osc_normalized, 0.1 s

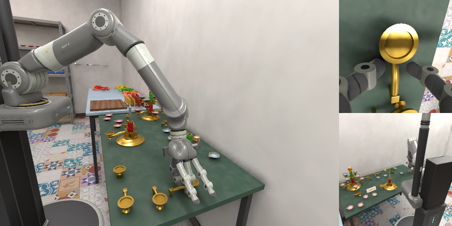R 658 -281 32, 8 -28 -96, 27 -92 29, 30, tips 0 -27 176, 30 125 157, 0 26 178, -30 122 159. Base. Camera 493 -761 455, 20 94 -28, 98 -19 5

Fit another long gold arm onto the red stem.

[0.000, 0.000, 0.000, 0.000, 0.000, 0.000, 0.74, 0.000, 0.000, 0.000, 0.000, 0.000, 0.000, 0.000, 0.000, 0.000, 0.000, 0.000, 0.000, 0.000, 0.000, 0.000]
